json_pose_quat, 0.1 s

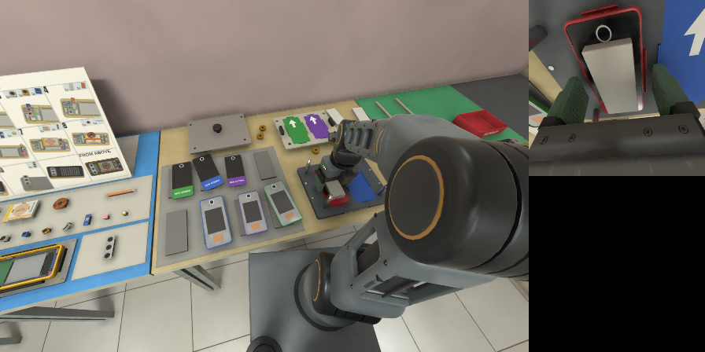R 343 -71 32, -1 0 -100, 17 -99 0, 80. Base. Head -4 54. Camera 12 161 548, 58 -4 -81, -7 -100 0
{"arm": {"position": [0.343, -0.071, 0.032], "rotation": [0.002, -0.996, -0.085, 0.004], "gripper": 0.080}, "base": [0.000, 0.000, 0.000], "head": [-0.072, 0.950]}

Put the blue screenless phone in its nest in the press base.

{"arm": {"position": [0.343, -0.071, 0.043]}}
